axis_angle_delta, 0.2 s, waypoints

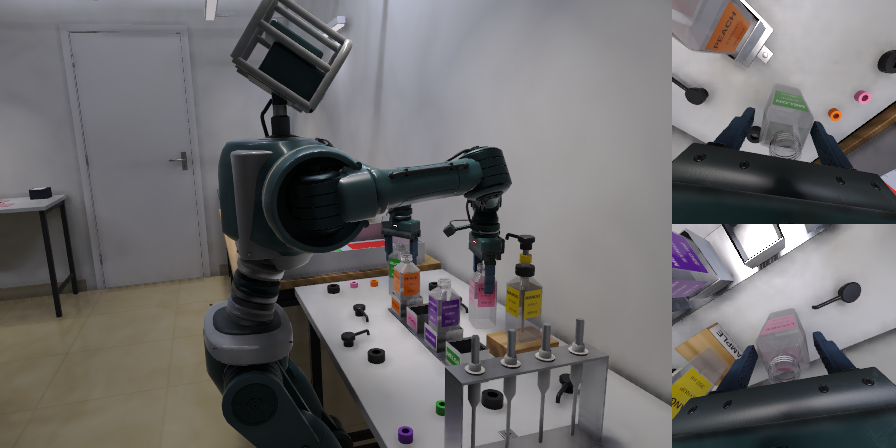R 515 23 111, -1 0 -100, 25 97 0, 78. L 408 290 111, 1 1 -100, -47 88 0, 78. Base. Camera -132 -1010 524, 25 94 -21, 96 -27 -4

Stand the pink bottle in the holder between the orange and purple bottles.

right position: 0.0 0.0 -0.2; rotation: 0.45 -0.89 -0.01 0.4
left position: 0.0 0.0 -0.2; rotation: 0.66 0.58 -0.48 0.2
base: 0.0 0.0 0.0
